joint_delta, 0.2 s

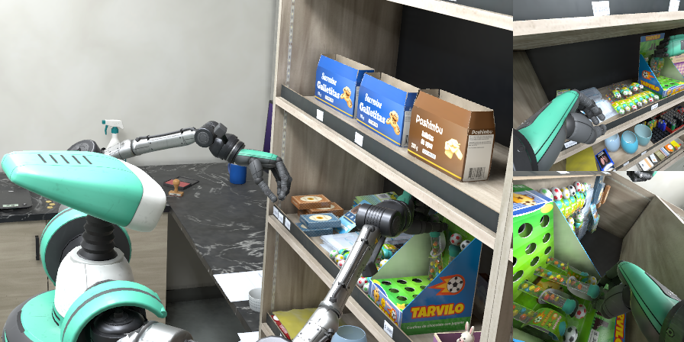R joints 97 48 -56 85 86 -46 -78, 661 -188 185, 97 -5 -24, 5 100 2, 1, tips 13 35 123, 16 58 124, 7 45 62, -10 43 56, -22 42 51. L joints -9 108 42 113 117 -45 38, 470 197 125, 20 -56 -81, -95 10 -30, 5, tips 15 -37 125, 21 -57 125, 4 -57 125, -13 -57 122, -28 -60 109. Torso joints 305. Base. Camera -200 -1465 745, 33 89 -30, 94 -33 5

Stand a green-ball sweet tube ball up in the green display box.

R495495490487504503492499t503499501i500501500m500499504r500499503l501500503 L492509501492506505495501t500500500i500500500m500500500r500500500l500500500 B500500500
